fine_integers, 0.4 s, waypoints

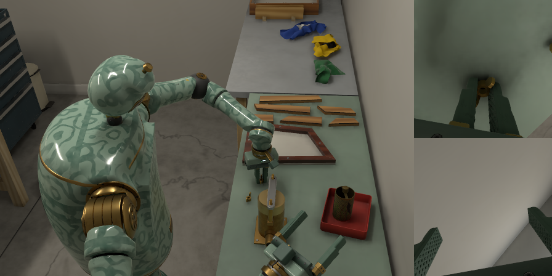R 507 -279 356, 75 51 42, -49 86 -17, 106. L 459 278 15, -1 0 -100, -99 -14 0, 15. Base. Camera 282 -943 1104, 0 81 -59, 100 -4 -7
50671,-27885,35586,-4396,10570,3600,10593,45934,27834,1488,23674,-20632,-88,1493,0,0,0

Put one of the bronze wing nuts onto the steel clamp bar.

50673,-27889,35586,-4396,10569,3601,10593,45892,27772,2141,23601,-20711,-94,14,2,11,1
